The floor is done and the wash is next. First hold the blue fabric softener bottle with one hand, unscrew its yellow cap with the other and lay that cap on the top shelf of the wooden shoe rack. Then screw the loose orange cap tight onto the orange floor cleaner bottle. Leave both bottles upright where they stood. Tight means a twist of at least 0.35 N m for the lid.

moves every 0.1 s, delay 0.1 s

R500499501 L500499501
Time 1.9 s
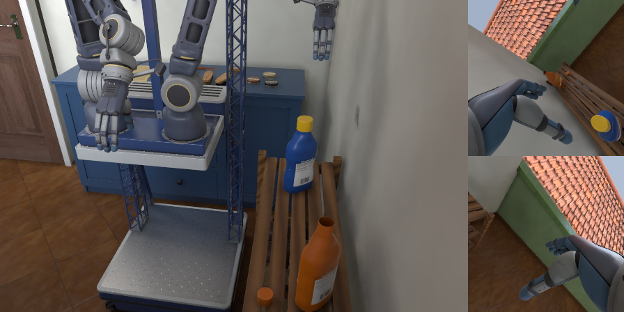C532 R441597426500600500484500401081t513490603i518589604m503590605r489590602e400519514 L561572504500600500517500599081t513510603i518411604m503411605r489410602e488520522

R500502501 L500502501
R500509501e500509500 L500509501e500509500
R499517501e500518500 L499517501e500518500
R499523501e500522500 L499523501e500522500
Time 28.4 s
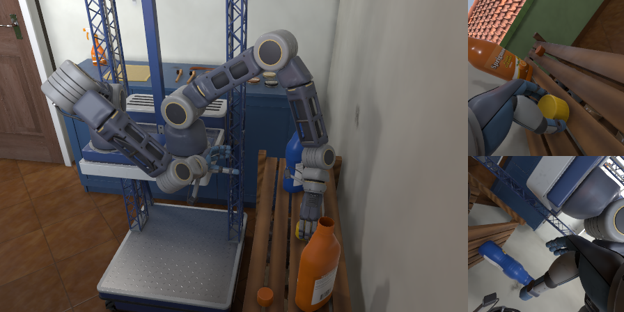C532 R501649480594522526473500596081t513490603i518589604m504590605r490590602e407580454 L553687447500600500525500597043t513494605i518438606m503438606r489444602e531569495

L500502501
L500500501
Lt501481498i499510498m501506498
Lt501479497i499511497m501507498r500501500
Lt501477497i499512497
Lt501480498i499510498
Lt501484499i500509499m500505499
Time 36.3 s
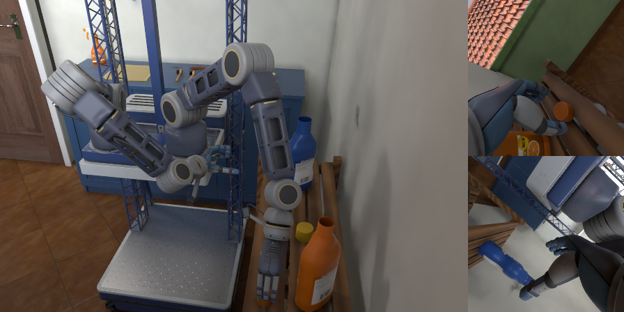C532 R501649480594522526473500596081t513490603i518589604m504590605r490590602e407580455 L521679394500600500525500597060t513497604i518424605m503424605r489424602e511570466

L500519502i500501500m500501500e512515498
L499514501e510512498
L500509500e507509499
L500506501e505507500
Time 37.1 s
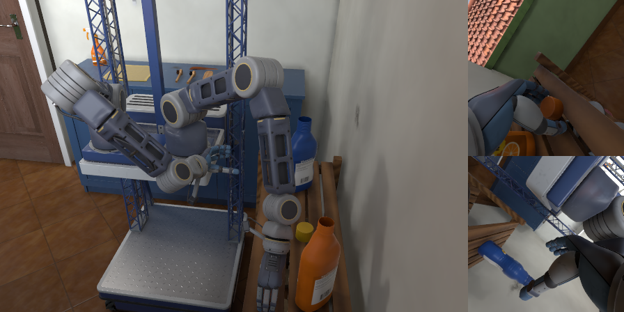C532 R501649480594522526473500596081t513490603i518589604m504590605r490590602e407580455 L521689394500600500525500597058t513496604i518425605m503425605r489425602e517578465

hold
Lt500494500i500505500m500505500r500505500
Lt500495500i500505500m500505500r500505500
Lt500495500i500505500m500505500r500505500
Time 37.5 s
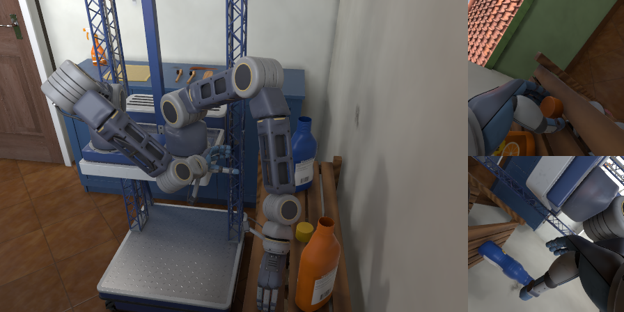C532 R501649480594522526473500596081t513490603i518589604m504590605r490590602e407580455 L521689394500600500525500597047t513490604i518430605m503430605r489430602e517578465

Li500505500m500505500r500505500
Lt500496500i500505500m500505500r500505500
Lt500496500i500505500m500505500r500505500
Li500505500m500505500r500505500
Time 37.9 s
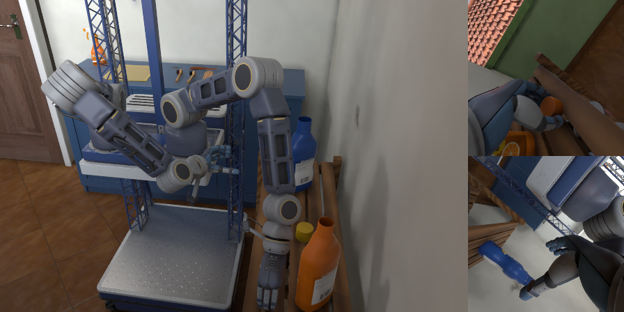C532 R501649480594522526473500596081t513490603i518589604m504590605r490590602e407580455 L521689394500600500525500597037t513486604i518436605m504436605r489436602e517578465

Lt500501500i500501500m500501500r500506500
Lt500493499i500504499m500501499
Lt501484497i500507498m500503499
Lt501479496i500510498m500505499
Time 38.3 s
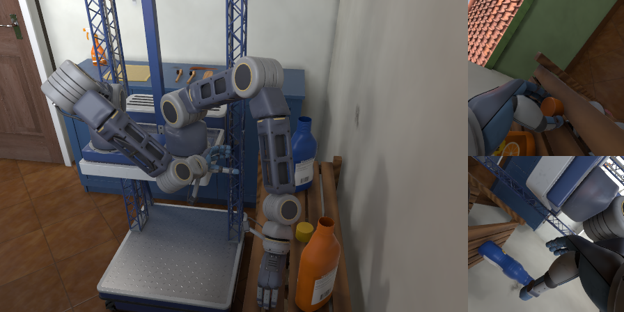C532 R501649480594522526473500596081t513490603i518589604m504590605r490590602e407580455 L521689394500600500525500597035t513485604i518438605m503438605r489442602e517578465

Lm500505499
Li499512497m500508498r500502500
Lt502482496i499513497
hold
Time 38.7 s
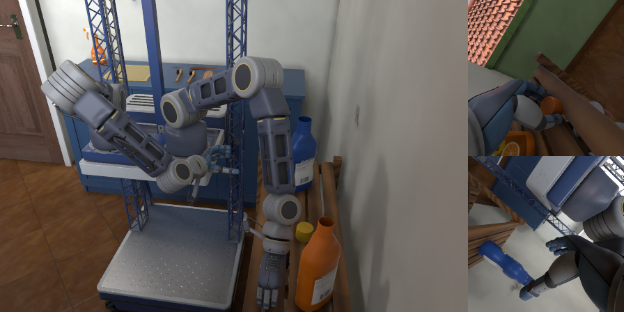C532 R501649480594522526473500596081t513490603i518589604m504590605r490590602e407580455 L521689394500600500525500597032t513483604i518438605m503437605r489443602e517578465

Lt502481495
hold
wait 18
Lt500481495m501508498
hold
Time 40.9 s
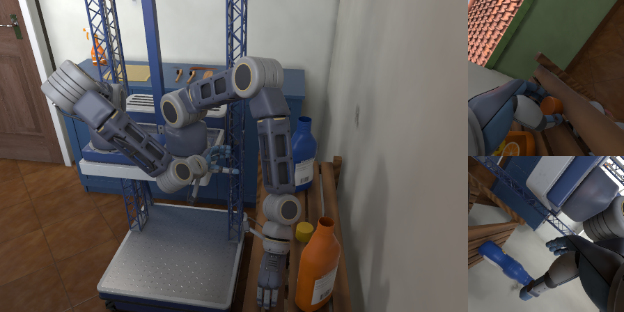C532 R501649480594522526473500596081t513490603i518589604m504590605r490590602e407580455 L521689394500600500525500597032t513483604i518438605m503438605r489444602e517578465

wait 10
Lt502481495
hold
hold
hold
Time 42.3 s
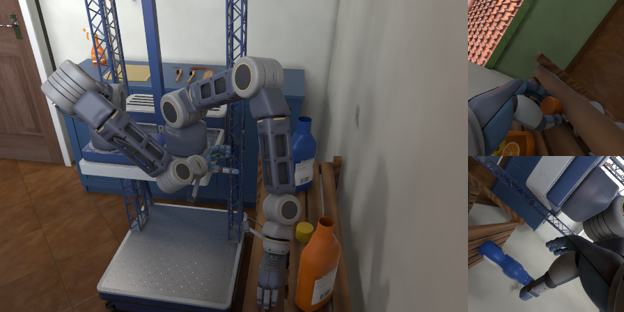C532 R501649480594522526473500596081t513490603i518589604m504590605r490590602e407580455 L521689394500600500525500597032t512483604i518438605m503438605r489444602e517578465

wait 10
Lt503481495
hold
hold
hold
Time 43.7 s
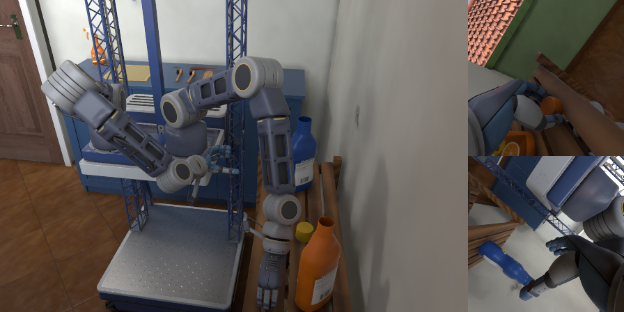C532 R501649480594522526473500596081t513490603i518589604m504590605r490590602e407580455 L521689394500600500525500597032t514483604i518438605m503438605r489444602e517578465

hold
hold
R500499500500501500500 L499497501
R502500496500503500500 L499485501
R505500492500505500500 L500471501500499500500
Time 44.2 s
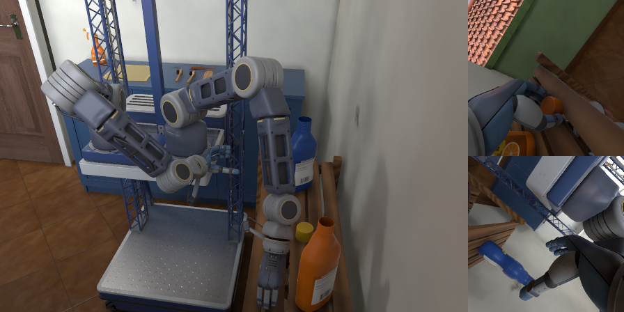C532 R501649480594523526473500596081t513490603i518589604m504590605r490590602e407580455 L521689394500600500525500597032t514483604i518438605m503438605r489444602e517577465

R507500488500507500500 L501457501499497500500
R509501485500508500500 L502448501500493500500
R510501483500509500500 L503444501500489500500
R510501483500510500500 L504443501500486500500
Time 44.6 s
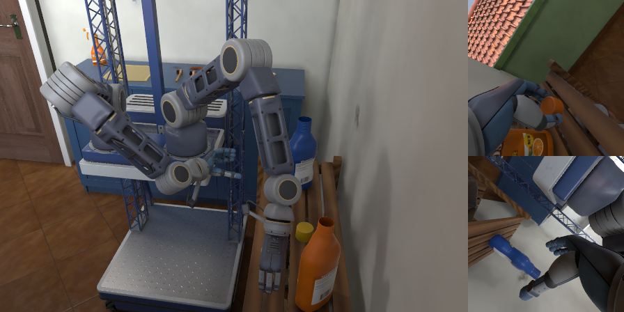C532 R504649474596523517483500598081t513490603i518589604m504590605r490590602e406581454 L521672394500600500520500598032t514483604i518438605m503438605r489444602e508565468

R510501484500510500500 L506444502500484500500
R510501484499510499500 L505445501500483500500t500481495
R510500484499510499500 L506451501500482500500
R510500483500509500500 L507459501500481500500
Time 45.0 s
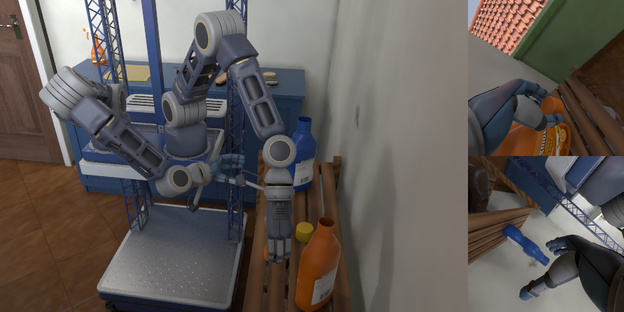C532 R509650466597522503497500600081t513490603i518589604m504590605r490590602e406583453 L524649394500600500497500600032t514483604i518438605m503438605r489444602e492552474

R510501483500509500500 L508468501500481500500
R510501484500510500500 L507474501500481500500
R510500484500510500500 L507479501500481500500
R510501484500510500500 L508482501500481500500
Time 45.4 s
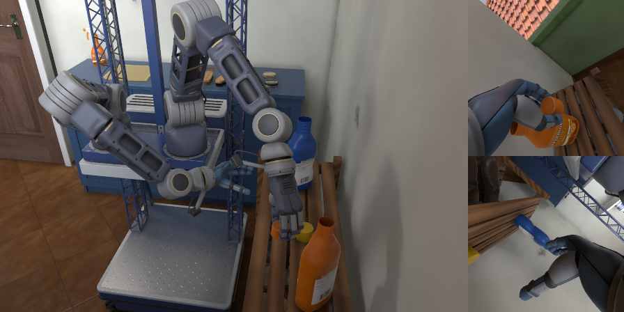C532 R513651458597522489511500599081t513490603i518589604m504590605r490590602e405585452 L527634394500600500470500595032t513483604i518438605m503438605r489444602e479547476

R510501484500509500500 L508484501500481500500
R510500484500509500500 L508486501500480500500
R511500484499510499500 L508487502500480500500
R511501483499510499500e497513494 L508487501500481500500e473510483
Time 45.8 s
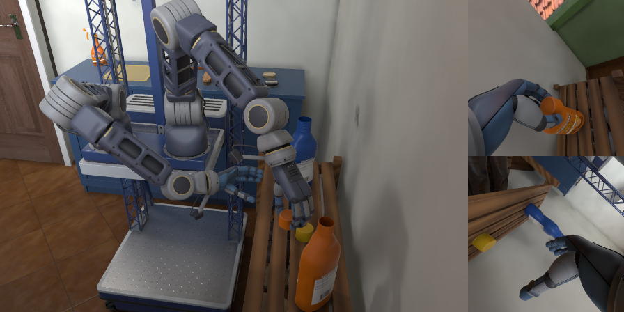C532 R518651450594522476525500597081t513490603i518589604m504590605r490590602e406588450 L530628394500600500444500583032t513483604i518438605m503438605r489444602e468547472

R511501484500509500500e498513495 L508488501500481500500e474513482
R510501484500509500500e500512496 L507487501500481500500
R511500484500510500500 L508488502500481500500
R511501484500510500500 L508488501500481500500
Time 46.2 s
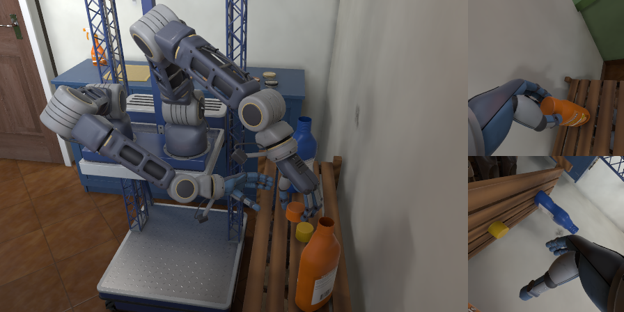C532 R522652442590521462538500592081t513490603i518589604m504590605r490590602e405593448 L534622394500600500423500564032t513483604i518438605m503438605r489444602e458552465

R511501484500509500500 L508489501500481500500
R511501483500510500500 L508489501500481499500
R511500484499510499500 L508489501500481500500
R510500483499510499500 L508490502500481500500
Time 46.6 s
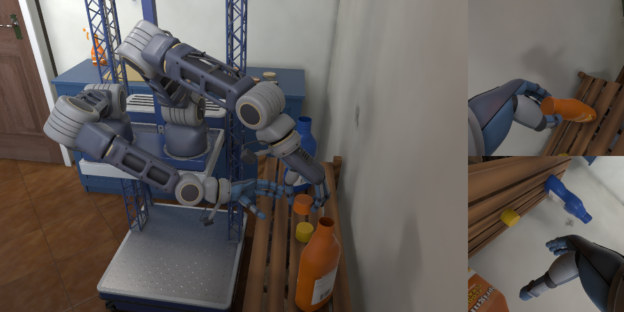C532 R527653434584522450552500586081t513490603i518589604m504590605r490590602e406599447 L537618394500600500408500539032t513483604i518438605m503438605r489444602e452560458

R511500483500509500500 L509491502500481500500
R511501484500509500500 L508492501500481500500
R511501484500509500500 L508494502500481500500
R511501483500510500500 L508496502500481500500
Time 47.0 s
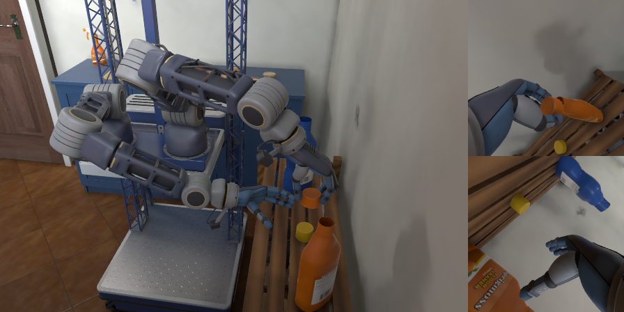C532 R532653426576521438563500578081t513490603i518589604m504590605r490590602e408605446 L541614394500600500401500512032t513483604i518438605m503438605r489444602e452568451

R512500484500510500500 L508497501500481500500
R511500484500510500500 L508497501500481500500
R510501483499510500500 L508498501500482500500
R511500483499509500500 L508499502500482500500
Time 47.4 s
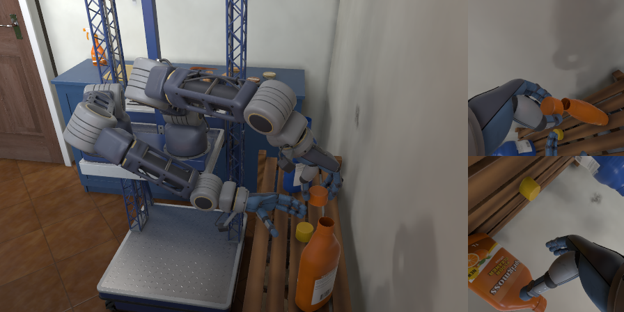C532 R536654418566521428573500568081t513490603i518589604m504590605r490590602e417602448 L545613395500600500401500483032t513483604i518438605m503438605r489444602e457575445

R509500486500508500500 L507500502500481500500
R507500489500507500500 L507501502500481500500
R505499493500505500500 L508503501500481500500
R504499496500503499500 L508505501500482500500
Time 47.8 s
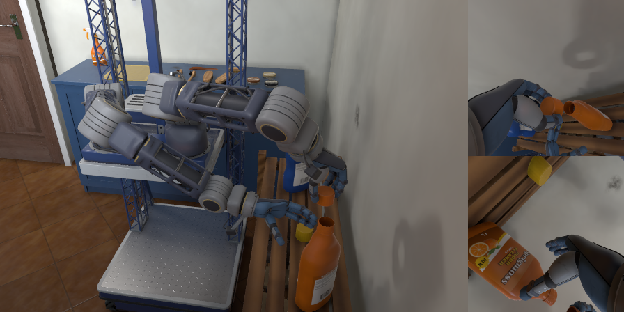C532 R540655411557521421581500558081t513490603i518589604m504590605r490590602e425600451 L548614395500600500410500456032t513483604i518438605m503438605r489444602e466582442

R501500498 L506509502500485500500
R500499500 L504513502499490500500
L502515501499495500500
L500515501
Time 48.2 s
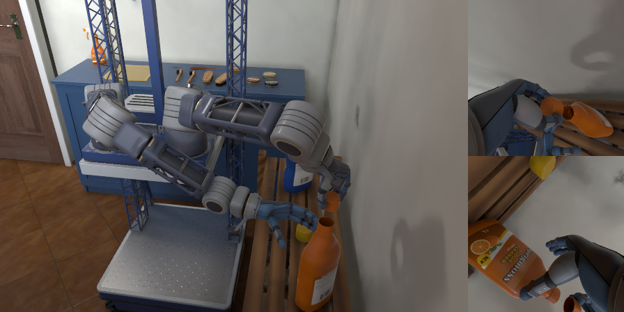C532 R541655409555521419583500556081t513490603i518589604m504590605r490590602e427601451 L551618395500600500422500438032t513483604i518438605m503438605r489444602e476588440

L499508501
L499502501
L499499501500500500500
hold
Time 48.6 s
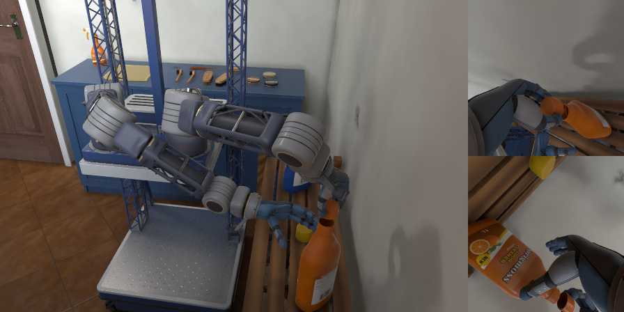C532 R541655409555521419583500556081t513490603i518589604m504590605r490590602e427601451 L551622395500600499423500436032t513483604i518438605m503438605r489444602e475589439

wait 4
Rt500499500i500502500
Rt500493497i500509496m500505498r500503499
Rt499486492i500515491m500512493r500509495
Rt500483488i500514490m500516489r500513492
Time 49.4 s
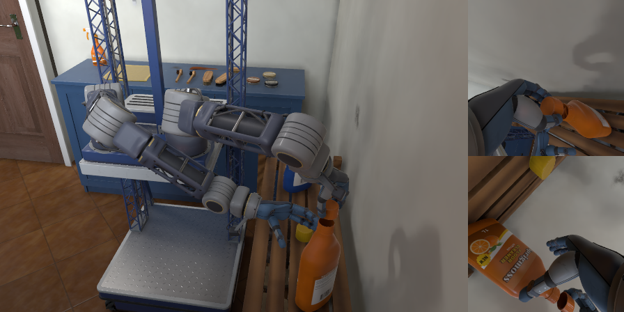C532 R541655409555521419583500556081t513486602i518594602m503592604r489591602e427601451 L551622395500600500423500436032t513483604i518438605m503438605r489444602e475589439

Rt499486488i500514489m500515488r500518487
Rm500511492r500513490
Rt500496496i500505496r500508493
Rr500503497
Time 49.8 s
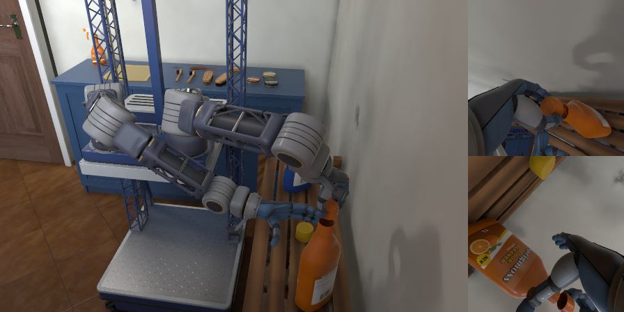C532 R541655409555521419583500556081t512470590i518610590m503610592r489609590e427601451 L551622395500600500423500436032t513483604i518438605m503438605r489444602e475589439

R500499501
R503502496500499500500
R506506490500497500500
R509508485500496500500
